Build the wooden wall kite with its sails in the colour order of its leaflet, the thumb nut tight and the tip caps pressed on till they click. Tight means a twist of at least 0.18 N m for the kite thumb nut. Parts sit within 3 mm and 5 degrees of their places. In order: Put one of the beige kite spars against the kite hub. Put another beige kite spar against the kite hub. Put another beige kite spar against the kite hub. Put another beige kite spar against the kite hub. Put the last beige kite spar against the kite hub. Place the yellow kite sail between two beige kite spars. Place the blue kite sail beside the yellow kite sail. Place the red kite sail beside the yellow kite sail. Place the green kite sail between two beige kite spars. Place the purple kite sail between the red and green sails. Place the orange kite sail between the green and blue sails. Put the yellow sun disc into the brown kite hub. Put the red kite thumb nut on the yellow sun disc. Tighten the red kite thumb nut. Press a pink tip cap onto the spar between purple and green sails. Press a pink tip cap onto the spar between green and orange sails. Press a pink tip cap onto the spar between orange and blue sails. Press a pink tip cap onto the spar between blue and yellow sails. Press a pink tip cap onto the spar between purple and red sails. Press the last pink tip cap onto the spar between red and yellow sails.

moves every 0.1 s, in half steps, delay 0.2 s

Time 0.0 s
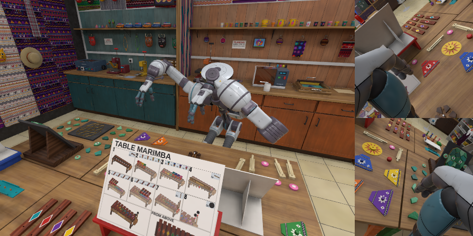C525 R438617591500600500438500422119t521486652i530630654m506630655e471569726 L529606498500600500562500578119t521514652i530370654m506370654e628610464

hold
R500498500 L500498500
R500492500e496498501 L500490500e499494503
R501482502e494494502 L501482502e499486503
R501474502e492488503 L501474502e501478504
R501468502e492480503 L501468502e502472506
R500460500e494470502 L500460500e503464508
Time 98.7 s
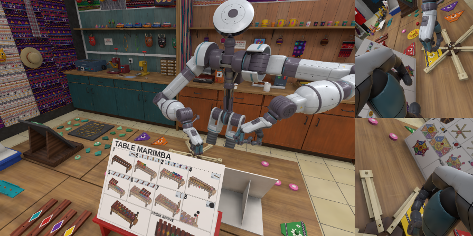C525 R534663479500600501532501405000t524548633i528565636m509554590e476627601 L588622446500600500600500497024t524473633i525411635m509446593e721541466

R528544494497518503500m500500497
R504532499
hold
hold
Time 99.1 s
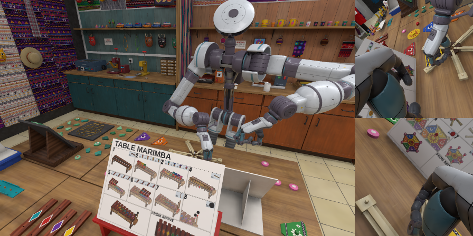C525 R545671476500600501508501400000t524548633i528565636m509554586e488636601 L589622446500600500600500497024t524473633i525411635m509446593e721541466

hold
hold
hold
L500500500
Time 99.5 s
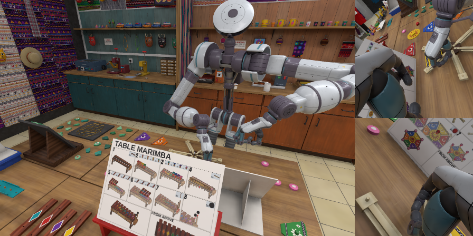C525 R545671476500600500509500400000t524548633i528565636m509554585e488636601 L588623446500600500600500497024t524473633i525411635m509446593e721541466

L502498499
Ri500499499
hold
hold
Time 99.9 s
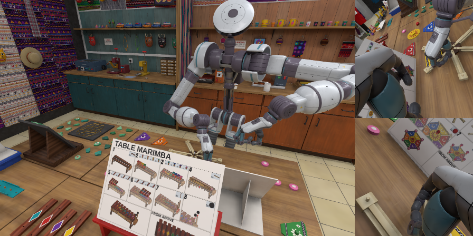C525 R545671476500600500509500400000t524548633i528565636m509554585e488636601 L589622446500600500600500497024t524473633i525411635m509446593e722541467

R500498500t500500499i500501499m500500501
Rt500493501i499508500m500500503
Rt500487502i498515500
Rt500486500i498516500m500500503
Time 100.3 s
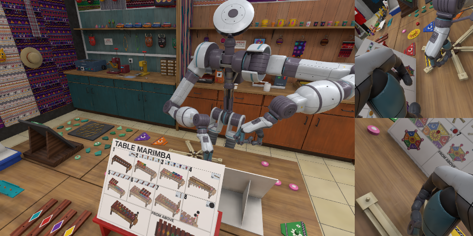C525 R545671476500600500509500400000t524547633i528567635m509554587e488636601 L589622446500600500600500497024t524473633i525411635m509446593e722541467

R500498500m499500505
Rt500496499
R500494500
R498490501
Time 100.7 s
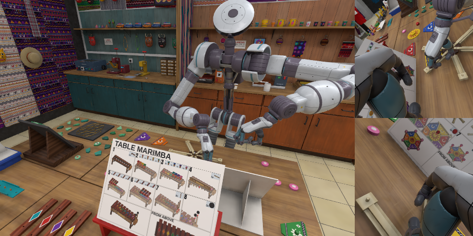C525 R545671476500600500509500400015t524533633i526583635m508554592e488636601 L589622446500600500600500497024t524473633i525411635m509446593e722541467

R488472502500494500500
R471460507500484500500
R433462515500466500500 L498500501
R400476525502450499500
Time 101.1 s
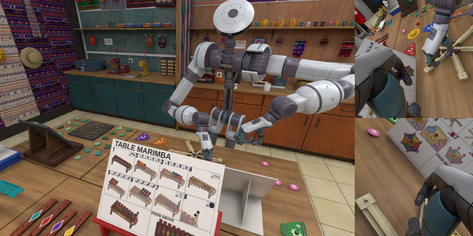C525 R542666476499600500514500401016t524533633i526583635m508554593e484633600 L589622446500600500600500497024t524473633i525411635m509446593e722541467

R380486528501440497500
R376494530501438497500
R376498530501438497500
R378498529501438497500
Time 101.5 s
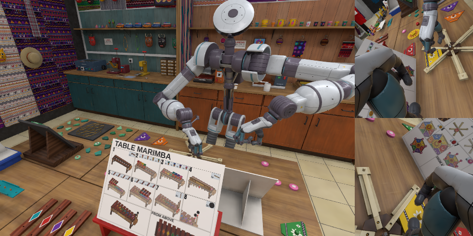C525 R520662482498600500551501414016t524533633i526583635m508554593e463615607 L588622446500600500600500497024t524473633i525411635m509446593e722541466

R378498527501438497500
R376500528501438497500
R376500528503438497500 L500500500
R378500529503438497500
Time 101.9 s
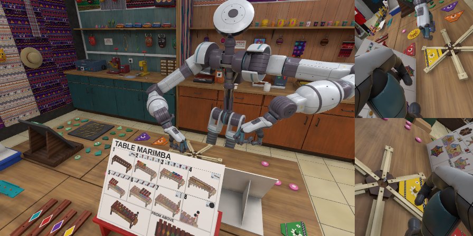C525 R491662489499600499586500449016t524533633i526583635m508554593e452602610 L589622446500600500600500497024t524473633i525411635m509446593e722541466

R378500529502438499500
R380504528503438501500
R386508526503442501500
R398516524503448501500
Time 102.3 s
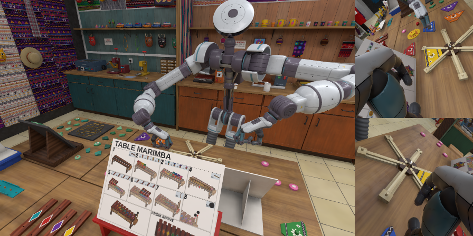C525 R469662495500600498599500486016t524533633i526583635m508554593e449596604 L589622446500600500600500497024t524473633i525411635m509446593e722541467

R429528516503464501500
R464532507503480503500
R489524504503492503500
hold
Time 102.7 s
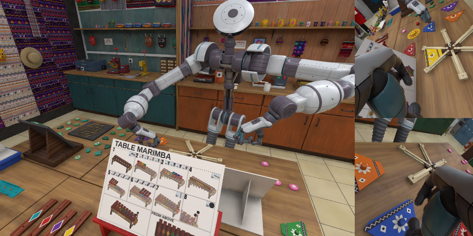C525 R454667498501600499599499513016t524533633i526583635m508554593e449594596 L589622446500600500600500497024t524473633i525411635m509446593e722541466

hold
hold
R498516501
R496530501
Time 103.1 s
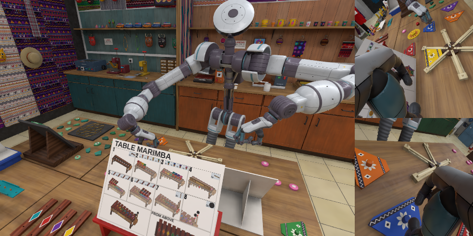C525 R453668499500600500599500514016t524533633i526583635m508554593e449594595 L589622446500600500600500497024t524473633i525411635m509446593e722541467

R498540501
R500540500
R500534500
R500522500e502502495
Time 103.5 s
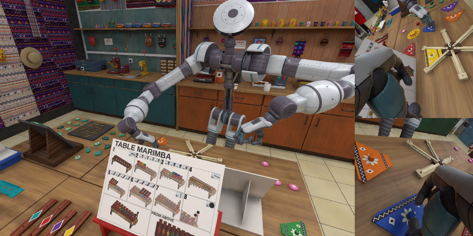C525 R453677499500600500599500514016t524533633i526583635m508554593e451596594 L589622446500600500600500497024t524473633i525411635m509446593e722541467

R500508500
hold
hold
hold
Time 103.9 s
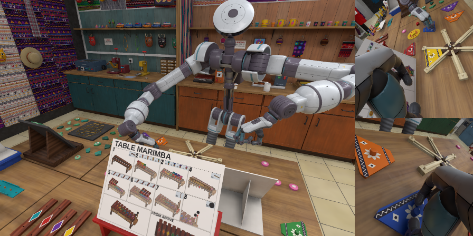C525 R453678499500600500599500514016t524533633i526583635m508554593e452597593 L589622446500600500600500497024t524473633i525411635m509446593e722541467

Rt500501500i500499500
Rt500505500i500496500
hold
Ri500496500
Ri500496500
Rt500501500i500496500
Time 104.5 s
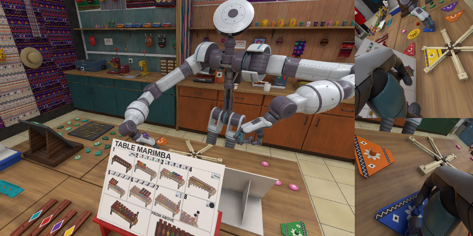C525 R453678499500600500599500514010t524537633i526580635m508554593e452597593 L589622446500600500600500497024t524473633i525411635m509446593e722541467

Rt500502500i500496500
Rt500502500i500496500
Rt500503500i500496500
Rt500501500i500496500
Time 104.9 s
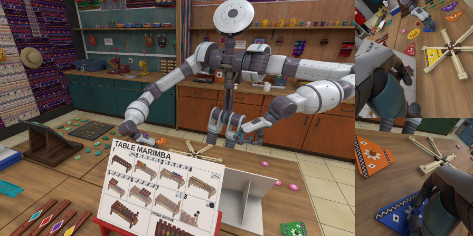C525 R453678499500600500599500514006t524539633i527575635m508554593e452597593 L589622446500600500600500497024t524473633i525411635m509446593e722541467

Rt500499500i500496501
Rt500502499i500499499
Rt501505498i501497498m501500497
Rt501508497i501496497m501499496
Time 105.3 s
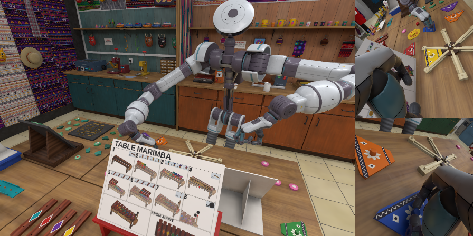C525 R453678499500600500599500514004t524539633i527572636m508554593e452597593 L589622446500600500600500497024t524473633i525411635m509446593e722541467

R499496498t501505498i501496498
R502470499t500504499i500497499m500500496
R508442499500504500500m500500496
R537426490500524500500t500503499m500500496
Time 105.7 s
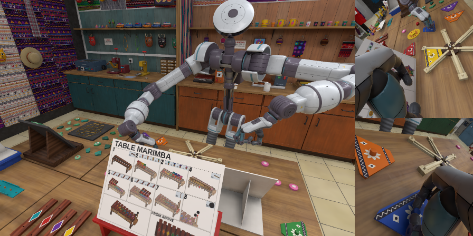C525 R453676499500600500599500514002t524541633i527572635m509553588e451596594 L589622446500600500600500497024t524473633i525411635m509446593e722541467

R573430483500546500500m500500496
R599450480500560500500t501504499m500500496e495508560
R609472476499566498500i501496498e500514558
R614492474499570498500t501505498i501495498m500501497
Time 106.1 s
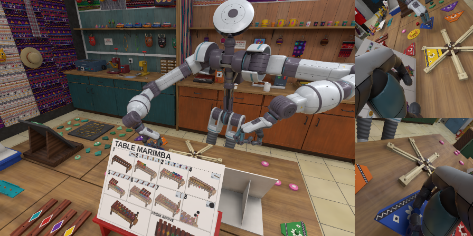C525 R466662495498600500599502486002t524541633i527572635m509554583e449595603 L589622446500600500600500497024t524473633i525411635m509446593e722541467

R613500472499572498500t501506497i501494497
R614500474497570499500
R616500473497570497500i501494497m500501499e533552530
R618500473495570498500m500501499e566590522
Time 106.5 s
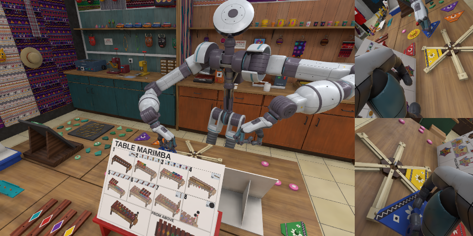C525 R490661490498600502580503440002t524542633i527572635m509555580e451600611 L589622446500600500600500497024t524473633i525411635m509446593e722541467

R616504473497570499500e588612512
R614502474498572501500e593604497
R615502471498572501500e597596480
R615502471497572503500e611596466
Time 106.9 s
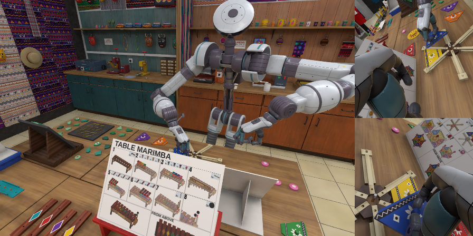C525 R514662484501600502540502409002t524542633i527572635m509556579e467619613 L589622446500600500600500497024t524473633i525411635m509446593e722541467

R615510471497570503500e629598458
R610522473499566503500
R598532476499560503500
R563542485499540503500
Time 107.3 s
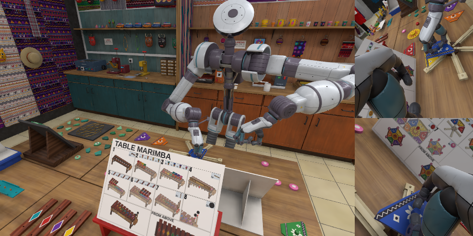C525 R537663478502600501492501400002t524542633i527572635m509556579e492639604 L589622446500600500600500497024t524473633i525411635m509446593e722541466

R528546496
R504532500500504504500
Rt501505499
Rt500502499i500496498
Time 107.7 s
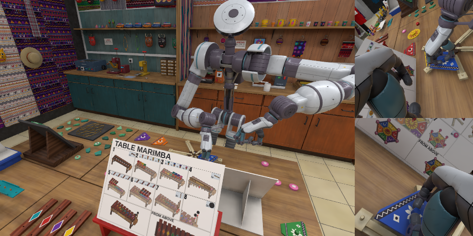C525 R545671476500600500474500403002t524542633i527572635m509556579e505645603 L589622446500600500600500497024t524473633i525411635m509446593e722541467

R502502499t500502500i500497499m500500501
hold
Rm500500502
R502500499497500497500
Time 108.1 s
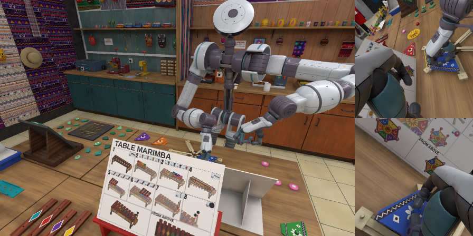C525 R545671476500600500474500403003t524541633i527572635m509556580e505645603 L589622446500600500600500497024t524473633i525411635m509446593e722541467

R503500497490502495500
R504504494485504495500
R505506496487504494500i501497498
R501508497492502497500
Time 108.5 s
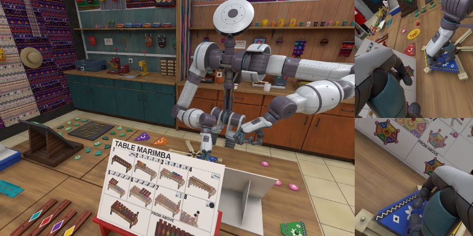C525 R546672475502600494473495404003t524541633i527572635m509556581e506646606 L589622446500600500600500497024t524473633i525411635m509446593e722541467

R499512498495502498500
R498512501
R497510503t501503499
R495506504503500501500
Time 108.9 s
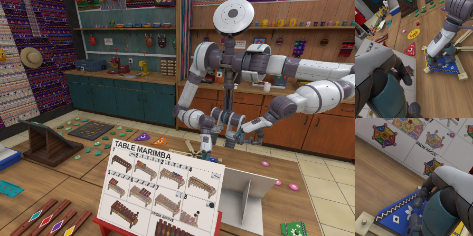C525 R546674475504599490471492405003t524541634i527572635m509556581e507647609 L589622446500600500600500497024t524473633i525411635m509446593e722541467

R499506503506500504500
R502506499507500508500
R503508497507500508500
R504506499507500506500e497496482
